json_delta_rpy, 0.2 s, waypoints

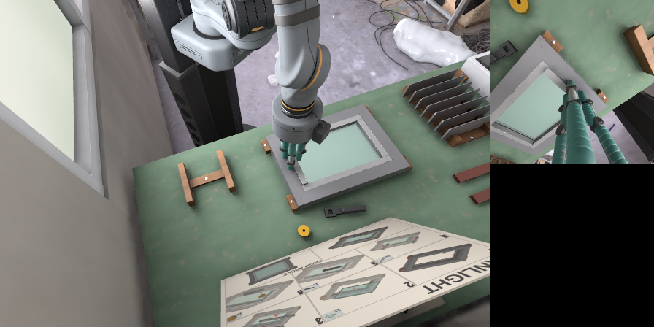R 448 -166 45, 0 0 -100, -50 -87 0, 24. Base. Camera 640 -485 661, -39 33 -86, 75 66 -9

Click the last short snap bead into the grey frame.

{"arm": {"position": {"x": -0.3, "y": -0.5, "z": -0.1}, "rotation": {"roll": -0.3, "pitch": -0.6, "yaw": -0.1}, "grip": 0.25}, "base": {"forward": 0.3, "left": 0.3, "turn_left": 0.0}}
